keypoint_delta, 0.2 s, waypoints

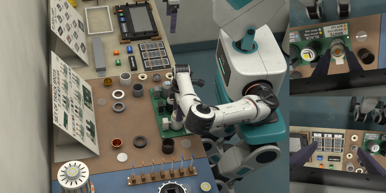R 123 1155 1549, 0 100 0, 9 0 -100, 128. L 140 1328 1111, -1 100 0, 18 0 -98, 44. Base. Camera 1422, 0 74 68, 100 0 0

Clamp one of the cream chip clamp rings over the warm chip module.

R500499500 L499497500501500509503500491 B499500500
